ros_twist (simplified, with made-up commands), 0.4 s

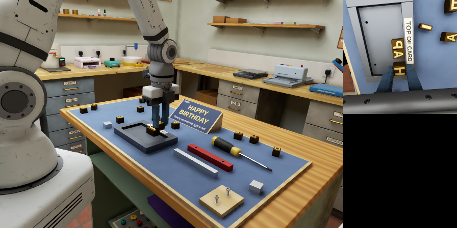R 421 -173 75, 0 0 -100, 87 -50 0, 25. Base. Camera -251 -420 360, 90 28 -33, 32 -95 5

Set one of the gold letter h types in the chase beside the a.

twist: {linear: {x: -0.001, y: 0.003, z: -0.013}, angular: {x: -0.01, y: 0.00, z: 0.00}}
gripper: {position: 0.019}
cmd_vel: {linear: {x: 0.000, y: 0.000}, angular: {z: 0.000}}
